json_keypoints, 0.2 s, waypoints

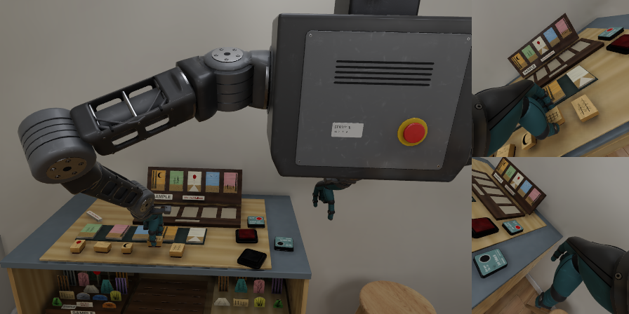R 394 -60 123, -1 0 -100, 94 34 -1, 53, tips 15 0 124, 15 93 125, 6 44 74, -10 40 66. L 270 485 63, 0 0 -100, -100 -4 0, 24, tips 15 -27 124, 24 -66 125, 6 -65 125, -10 -41 58. Base. Camera -620 209 652, 95 3 -33, 4 -100 2
{"right": {"points": [395.1, -60.4, 242.7, 359.1, -72.2, 123.1, 428.1, -47.6, 122.4], "thumb": [15.2, 0.2, 124.5], "index": [15.2, 93.3, 125.3], "middle": [6.3, 43.6, 74.5], "ring": [-10.0, 40.5, 66.4]}, "left": {"points": [269.4, 484.8, 183.0, 247.8, 484.1, 62.9, 291.5, 486.0, 63.0], "thumb": [15.1, -26.6, 124.0], "index": [23.7, -65.6, 125.3], "middle": [6.1, -65.3, 125.2], "ring": [-10.0, -40.8, 58.2]}, "base": [0.0, 0.0, 0.000]}

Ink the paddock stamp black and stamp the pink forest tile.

{"right": {"points": [395.1, -60.5, 242.7, 359.2, -72.4, 123.1, 428.3, -47.8, 122.4], "thumb": [15.1, -0.1, 124.5], "middle": [6.3, 44.4, 74.3], "ring": [-10.0, 40.6, 66.4]}, "left": {"points": [267.1, 440.8, 194.9, 252.9, 441.2, 74.9, 281.7, 440.9, 75.0], "thumb": [18.9, -60.9, 110.2], "index": [21.4, -47.9, 119.3], "middle": [5.3, -47.6, 117.3], "ring": [-10.0, -41.6, 57.0]}, "base": [-0.1, 0.0, 0.000]}
